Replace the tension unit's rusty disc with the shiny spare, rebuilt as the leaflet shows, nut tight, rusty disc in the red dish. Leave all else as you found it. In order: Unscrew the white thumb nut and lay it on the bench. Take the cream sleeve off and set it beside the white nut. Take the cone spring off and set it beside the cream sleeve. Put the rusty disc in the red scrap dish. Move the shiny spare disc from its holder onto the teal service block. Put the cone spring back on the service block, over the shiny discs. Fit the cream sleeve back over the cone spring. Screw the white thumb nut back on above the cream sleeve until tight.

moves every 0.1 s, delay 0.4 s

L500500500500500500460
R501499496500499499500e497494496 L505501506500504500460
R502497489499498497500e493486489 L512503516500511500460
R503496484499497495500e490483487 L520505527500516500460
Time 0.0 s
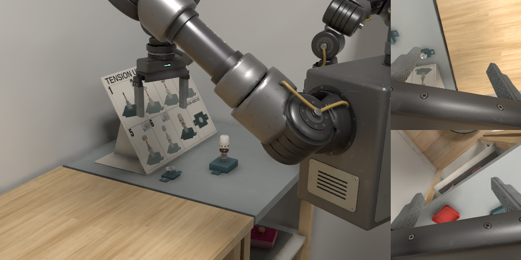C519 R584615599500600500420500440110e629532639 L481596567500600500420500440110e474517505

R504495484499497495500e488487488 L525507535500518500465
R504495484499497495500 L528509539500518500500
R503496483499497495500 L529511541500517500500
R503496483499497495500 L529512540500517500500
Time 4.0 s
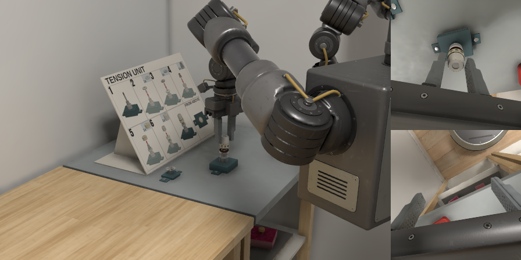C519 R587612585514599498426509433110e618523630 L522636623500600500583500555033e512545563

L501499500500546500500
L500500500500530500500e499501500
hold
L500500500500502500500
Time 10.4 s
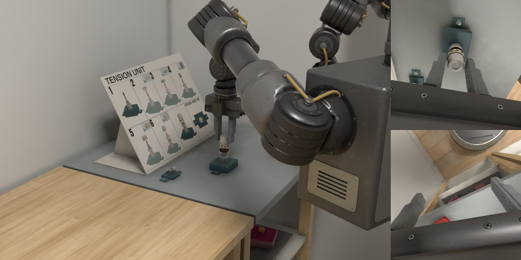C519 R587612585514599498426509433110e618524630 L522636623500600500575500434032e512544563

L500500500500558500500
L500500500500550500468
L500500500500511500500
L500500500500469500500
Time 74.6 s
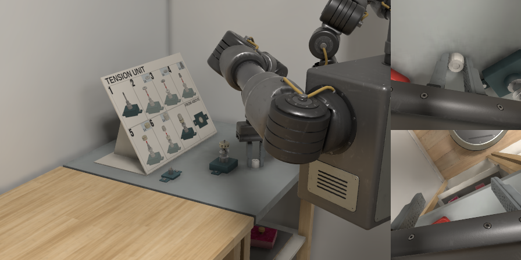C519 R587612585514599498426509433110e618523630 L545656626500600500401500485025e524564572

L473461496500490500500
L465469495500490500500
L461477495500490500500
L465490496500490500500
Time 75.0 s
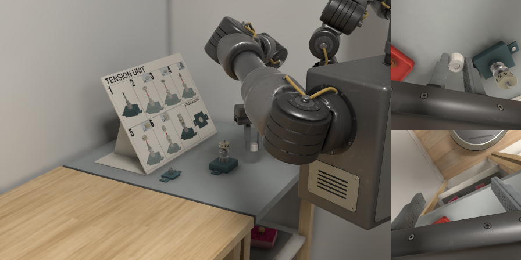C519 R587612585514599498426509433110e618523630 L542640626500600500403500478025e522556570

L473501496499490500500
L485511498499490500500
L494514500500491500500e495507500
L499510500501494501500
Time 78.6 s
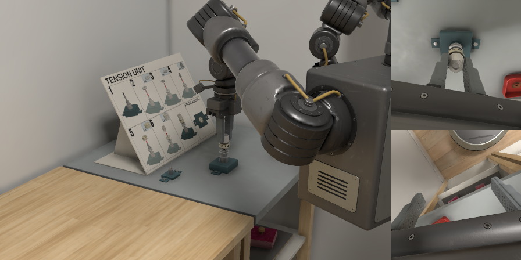C519 R587612585514599498426509433110e618523630 L522635623500600500574500567025e512544563

L500501500500557501500e501500500
L500501500500558501500e500502501
L500501500500558500500e500501501
L500501500500558500500e500501500
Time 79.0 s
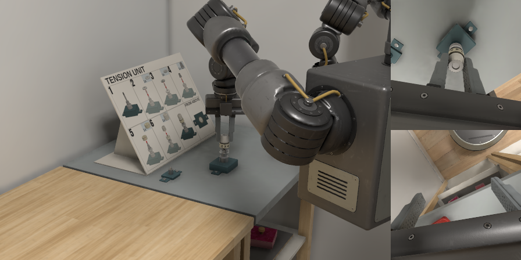C519 R587612585514599498426509433110e618523630 L522635623500600500600500501025e512544563

L500501500500557501500e501500500
L500501500500556500500e501499500
L500501500500557500500
L500501500500557500500
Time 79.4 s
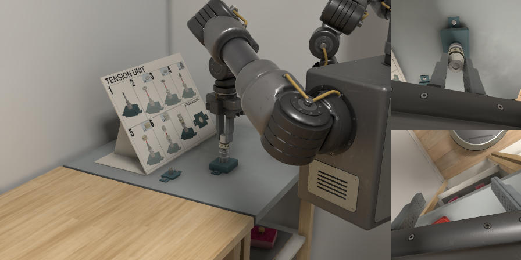C519 R587612585514599498426509433110e618523630 L522635623500600500559500419025e512544563

L500501500500554500510
L500501500500535500507
hold
hold
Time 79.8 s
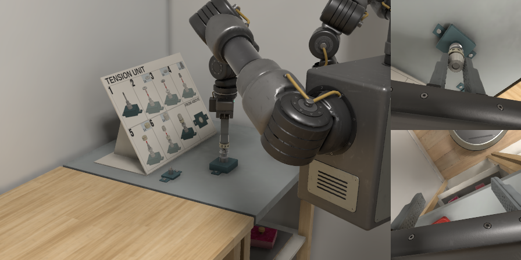C519 R587612585514599498426509433110e618523630 L522635623500600500481500402025e513543563

hold
hold
hold
hold
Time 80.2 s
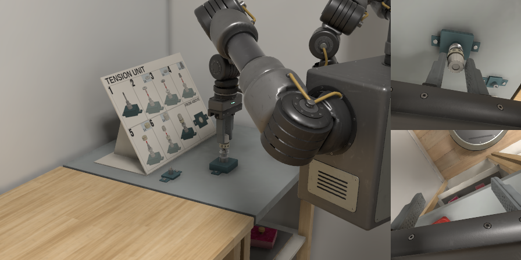C519 R587612585514599498426509433110e618523630 L522636623500600500443500418032e515540563

L500499500500477500500
L500498500500454500500
L500499499500443500500
L500500499500443500500
L500500500500443500500
L500500500500442500500
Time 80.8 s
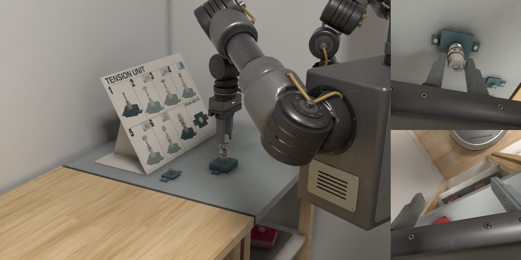C519 R587612585514599498426509433110e618523630 L522635623500600500446500416032e515540563

L500500500500442500500
L500500500500444500500
L500500500500443500500e497508501
L500500499500443500500e500501501
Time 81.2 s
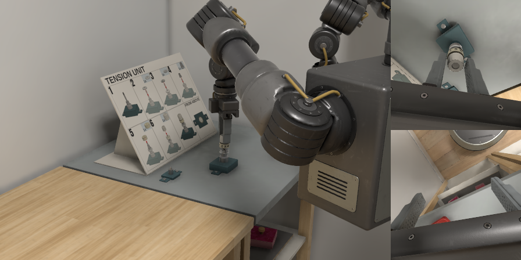C519 R587612585514599498426509433110e618523630 L522635623500600500533500406032e511545563

L500500499500443500500e501499501
L501499500500443500500e501500501
L500500500500443500500e500502501
L500500500500442500500e500500500
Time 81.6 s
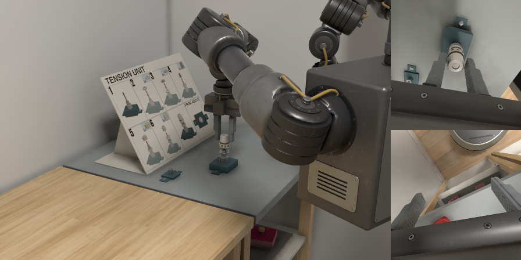C519 R587612585514599498426509433110e618523630 L522635623500600500592500461032e509550564

L500500500500442500500e501499500
L500500500500443500500e501499500
L501500500500444500500e500501500
L500500499500442500500e500500500
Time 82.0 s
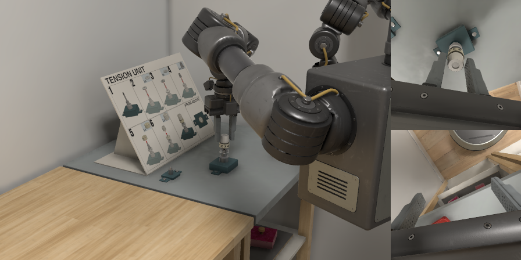C519 R587612585514599498426509433110e618523630 L522635623500600500591500542032e509550564

L500500499500443500500e500500500
L500500500500443500500e500500500
L500500500500443500500e500500500
L500500500500442500500e500500500
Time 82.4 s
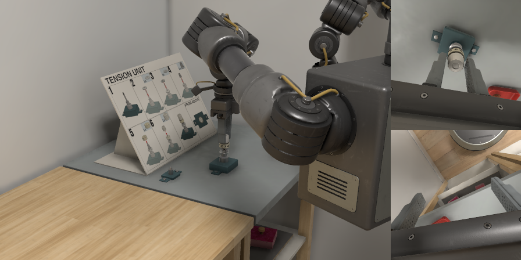C519 R587612585514599498426509433110e618523630 L522635623500600500530500596032e509550564

L500500500500442500500e500501500
L500500500500442500500e500501500
L500500500500443499500e500500500
L500499500500443499500e500499500
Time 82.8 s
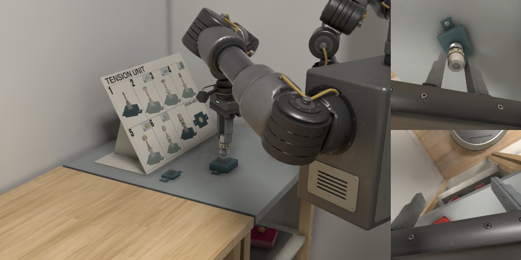C519 R587612585514599498426509433110e618523630 L522635623500600500450500586032e509550564

L500499499500443500500
L500500500500447500500
L500501500500466500500
L500500500500486500500
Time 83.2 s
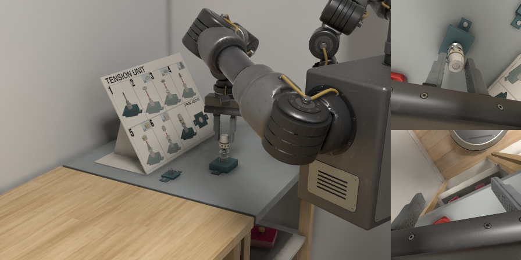C519 R587612585514599498426509433110e618523630 L522635623500600500402500520032e509550564

Le501496499
L500499499500501500468
L500499499500501500500
L500500500
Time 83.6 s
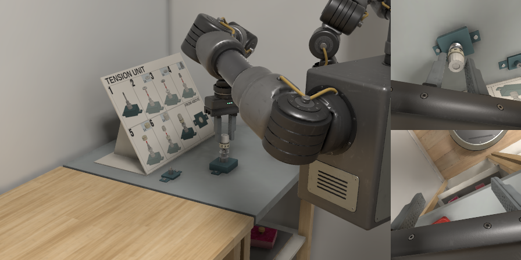C519 R587612585514599498426509433110e618523630 L522635623500600500412500452032e508553565

hold
L500500500500504500500
L500500500500523500500
L500500500500544500500
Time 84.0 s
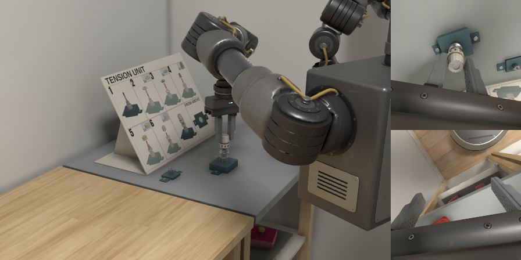C519 R587612585514599498426509433110e618523630 L522635623500600500413500451025e508552564

L500500501500555500500
L500500501500557500500
L500500501500557500500e507485498
L501500501500557500500
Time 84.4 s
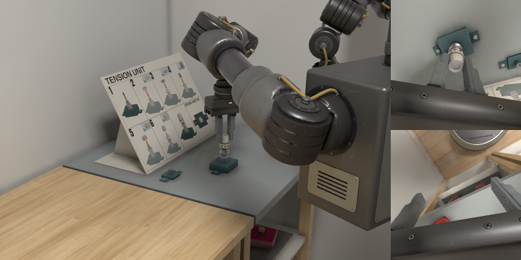C519 R587612585514599498426509433110e618523630 L522635623500600500410500456024e508552564

L501500500500557500500
L501500500500557500500e502496499
L501500500500556500500e500500500
L501500500500558500500e500502501
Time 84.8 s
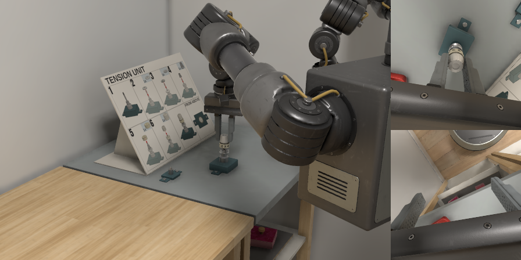C519 R587612585514599498426509433110e618523630 L522635623500600500409500542024e510547564

L501500500500557500500e501501501
L501500500500558500500e500501500
L501500499500557500500e500501501
L501500499500557500500e500501501
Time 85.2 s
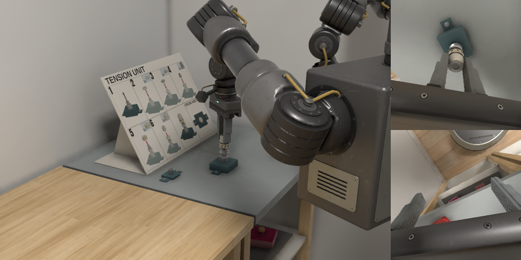C519 R587612585514599498426509433110e618523630 L522635623500600500470500595024e512544563

L501500499500557500500e501499501
L501500499500557500500e501500501
L501500499500558501500e501501501
L501500499500558501500e501500500
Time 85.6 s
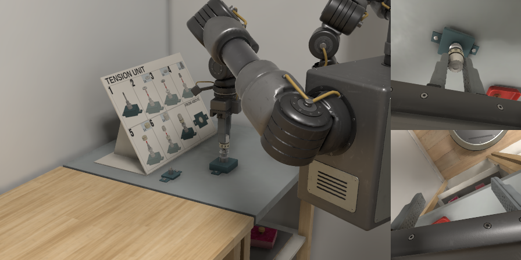C519 R587612585514599498426509433110e618523630 L522635623500600500550500587024e512544563

L501500499500557501500e501499500
L500500499500557501500e500500500
L500500499500558501500e501500500
L500500499500558501500e501499500
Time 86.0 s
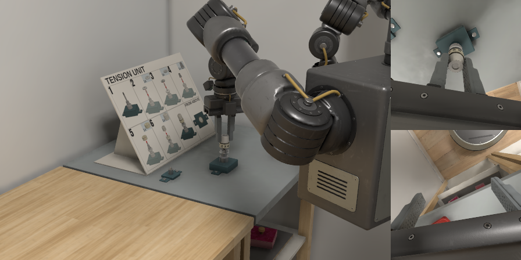C519 R587612585514599498426509433110e618523630 L522635623500600500598500522024e512544563

L500500499500557501500e500499499
L500500499500557501500e499500499
L500500499500557500500e500500500
L500500499500557500500
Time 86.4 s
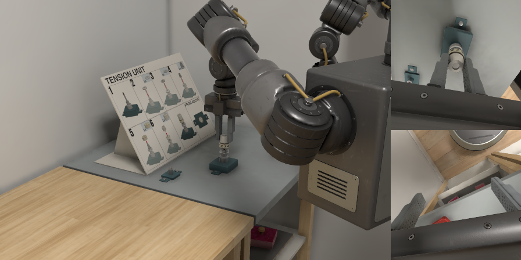C519 R587612585514599498426509433110e618523630 L522635623500600500581500442024e512544563

L500500500501557500500
L499500500500553500510e505492498
L499500500500534500508
L500500500501513500500
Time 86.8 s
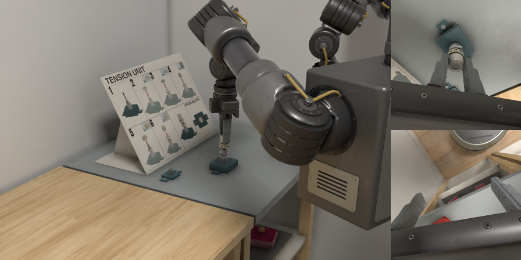C519 R587612585514599498426509433110e618523630 L522635623500600500512500401024e512544563

L500500500
hold
L500499500500500500500
L500500500
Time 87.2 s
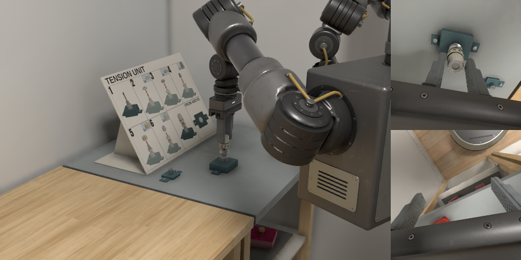C519 R587612585514599498426509433110e618523630 L522635623500600499445499417034e515541563

hold
hold
L500500500500477500500
L500499500500453500500
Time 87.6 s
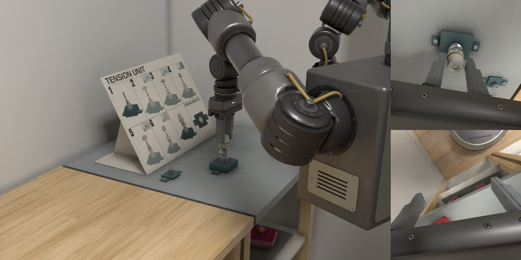C519 R587612585514599498426509433110e618523630 L522635623500600500443500418032e514541563

L500500500500443500500
L500500500500443500500
L500500500500443500500
L500500500500443500500
L500500499500443500500
